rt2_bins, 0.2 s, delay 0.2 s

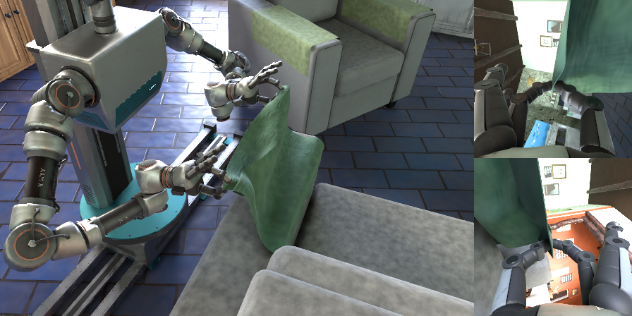R 550 -257 788, 96 2 27, -27 -1 96, 0, tips 0 -11 142, 23 87 141, 0 3 142, -23 87 141. L 539 178 798, 96 3 27, 27 1 -96, 0, tips 0 11 142, 23 -78 145, 0 -4 143, -23 -78 145. Base. Camera 843 -888 1476, -29 69 -66, 92 39 0

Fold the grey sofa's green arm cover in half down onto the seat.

0 146 136 144 126 154 128 255 128 128 128 128 128 128 128 127 128 128 128 128 146 136 146 127 153 129 255 128 128 128 128 128 128 128 128 128 128 128 128 128 128 128
